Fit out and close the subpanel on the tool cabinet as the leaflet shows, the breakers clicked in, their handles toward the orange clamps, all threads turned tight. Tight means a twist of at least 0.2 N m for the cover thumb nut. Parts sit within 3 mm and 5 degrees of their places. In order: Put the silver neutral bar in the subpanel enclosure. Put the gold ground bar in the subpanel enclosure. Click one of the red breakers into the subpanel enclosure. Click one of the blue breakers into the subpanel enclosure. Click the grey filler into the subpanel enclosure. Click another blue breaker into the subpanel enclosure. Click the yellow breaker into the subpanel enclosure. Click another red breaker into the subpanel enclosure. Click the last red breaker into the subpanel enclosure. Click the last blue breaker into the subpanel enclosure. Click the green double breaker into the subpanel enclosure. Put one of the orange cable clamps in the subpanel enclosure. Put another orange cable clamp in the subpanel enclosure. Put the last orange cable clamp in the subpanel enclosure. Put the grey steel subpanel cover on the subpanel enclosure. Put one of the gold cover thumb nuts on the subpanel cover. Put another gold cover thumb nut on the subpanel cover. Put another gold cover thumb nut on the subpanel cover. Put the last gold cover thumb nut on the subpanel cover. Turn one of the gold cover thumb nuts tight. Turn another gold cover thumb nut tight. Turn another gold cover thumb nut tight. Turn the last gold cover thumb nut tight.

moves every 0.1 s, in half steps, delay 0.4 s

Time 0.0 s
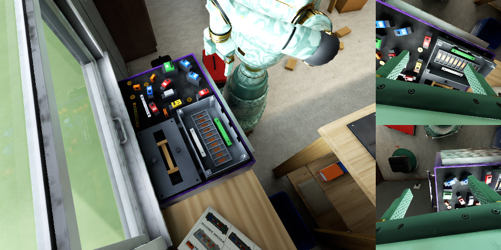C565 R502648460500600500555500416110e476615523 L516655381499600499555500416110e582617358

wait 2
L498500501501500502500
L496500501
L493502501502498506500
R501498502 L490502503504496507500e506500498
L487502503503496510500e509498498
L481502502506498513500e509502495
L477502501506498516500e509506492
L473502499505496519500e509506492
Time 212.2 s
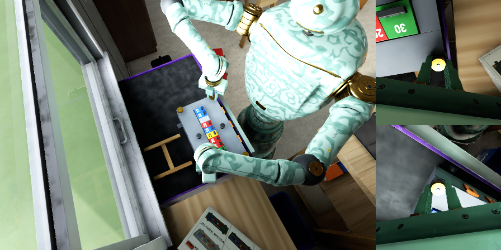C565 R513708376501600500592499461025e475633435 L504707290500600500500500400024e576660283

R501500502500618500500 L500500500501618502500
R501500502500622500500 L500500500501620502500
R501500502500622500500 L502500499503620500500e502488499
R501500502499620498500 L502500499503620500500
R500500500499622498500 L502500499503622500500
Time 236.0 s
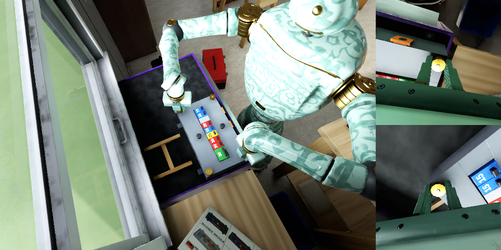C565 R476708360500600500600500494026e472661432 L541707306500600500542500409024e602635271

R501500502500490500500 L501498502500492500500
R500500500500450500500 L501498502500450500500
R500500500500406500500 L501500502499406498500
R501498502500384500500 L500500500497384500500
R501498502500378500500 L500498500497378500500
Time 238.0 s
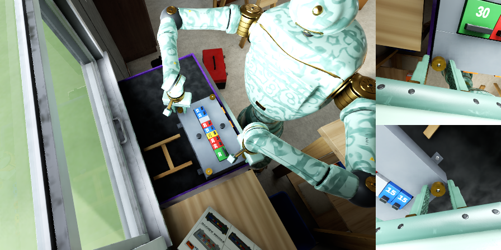C565 R476708361500600500401500515036e473646432 L541707306500600500466500594036e602648268

R500498500500380500500 L501500502497380500500
R501500502500380500500 L501500502499380498500
R503498500500378500500 L501500502499378498500
R503498500500378500500 L500500500499378498500
R500498500500388500464 L500498500498388501464
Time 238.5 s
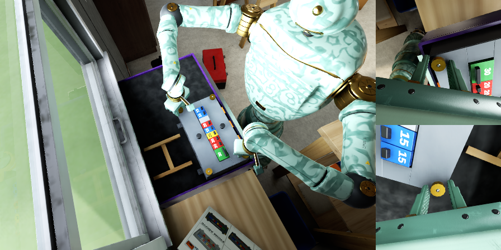C565 R476708360500600500453500412036e473642432 L541707306500600500400500499036e602655267

R500500500500430500500 L501498502498430501500
R501500502500474500500 L501500502500474500500
hold
R501500502500508500500 L500500500500510500500
R501500502500550500500 L500500500500552500500
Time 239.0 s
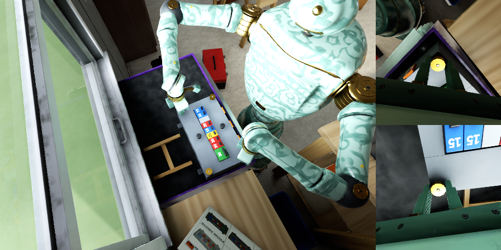C565 R476708361500600500554500416026e474639432 L541707306499600500452500412026e602662268

R501500502500596500500 L500500500500596500500
R501500502500618500500 L501500502500616500500
R501500502500620500500 L501500502502620499500
R501500502500622500500e498508501 L501500502502622499500
R503500500499622498500 L501500502503622500500
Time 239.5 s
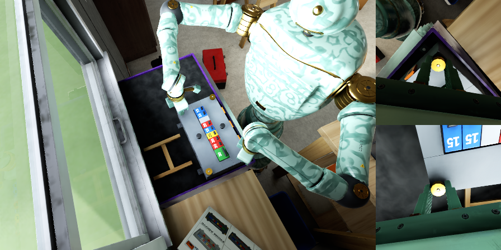C565 R476708361500600500545500411026e474639432 L541707306500600500443500418025e602662268

R502500499499622498500 L501500502503620500500
R502500499500620500500 L503500500501620502500
R500500500500620500500 L502500499501622502500
R500500500499622498500 L502500499501622502500
R500500500499622498500 L502498499501620502500
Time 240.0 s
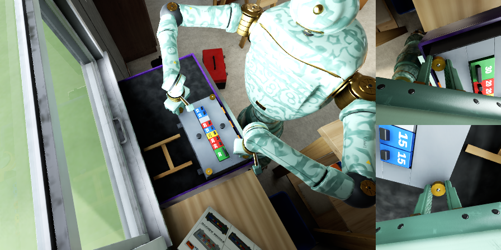C565 R476708361500600500432500427026e473642432 L541707306500600500403500525025e602654268

R500500500500620500500 L502498499501620502500
R500498500500622500500 L502498499503622500500
R500498500500622500500 L502498499503622500500
R500498500500622500500 L502498499503620500500
R500498500500622500500 L502498499503620500500
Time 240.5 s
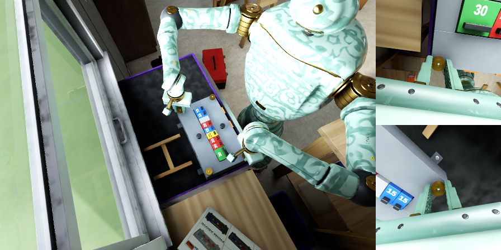C565 R476708361500600500404500529026e473646433 L541707306500600500480500598024e602648268

R500498500499622498500 L502498499502622499500
R500498500499622498500 L503498500502622499500
R498498501500620500500 L503498500502620499500
R498498501500620500500 L503498500503620500500
R498498501500622500500 L503498500503622500500
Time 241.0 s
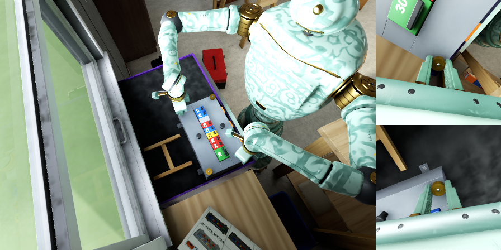C565 R476708361500600500485500599026e472651433 L541707306500600500580500560024e602642269

R500498503500622500500 L503498500502622499500
R501498502502622499500 L503498500500622500500
R501498502502612499500 L503498500500612500500
R500498500500570500500 L503498500502570499500
R500500500500526500500 L503498500502526499500
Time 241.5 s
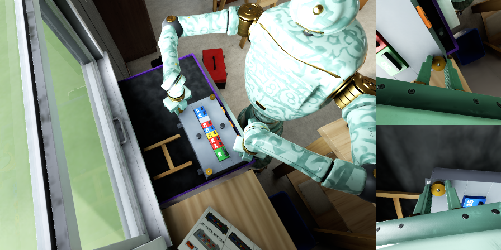C565 R476708360500600500583500556026e472657433 L541707306500600500589501454024e602638270

hold
R500500500500500500500 L503498500500500500500
hold
R500500500500500500512 L503498500500500500512
hold
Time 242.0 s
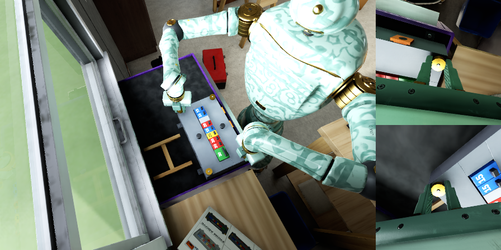C565 R476708361500600500600500494024e472661432 L541707306500600500543500410024e601635271

hold
hold
R501498502500490500500 L500498500500490500500
R501498502498450501500 L500498500500450500500
R501498502498406501500 L501500502500406500500
R502498499500382500500 L501500502497382500500
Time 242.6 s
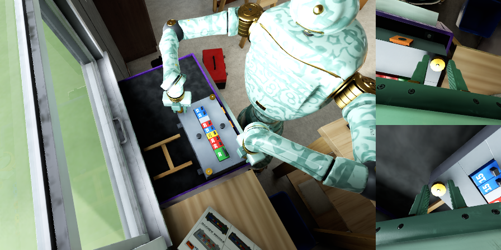C565 R476708360500600500600500494036e472662432 L541707306500600500542500409036e602635271

R502498499500378500500 L500500500497378500500
R500500500500378500500 L500498500498378501500
R501500502500378500500 L502498499500378500500
R501498502498380501500 L503500500499380498500
R500498500498380501500 L501500502497380500500
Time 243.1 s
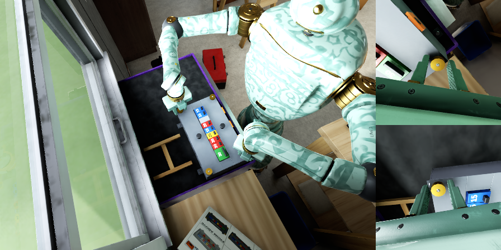C565 R476708361500600500587500550036e472658433 L541707306500600500585500448036e602637270

R500498500500378500500 L500500503497378500500
R501498502500378500500 L500498500498378501500
R501498502498380501500 L500500500498380501500
R500500500498380501500 L501500502499380498500
R500498500500378500500 L501500502499378498500
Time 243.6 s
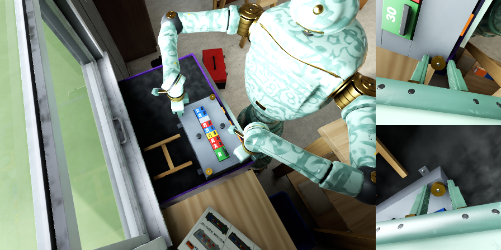C565 R476708361500600500482500598036e472652433 L541707306500600500578500563036e602641269

R500498500500378500500 L500498500497378500500
R500498500500380500500 L500498500497380500500
R501498502500380500500 L501500502497380500500
R501500502498378501500 L501500502498378501500
R501500502498378501500 L501500502500378500500
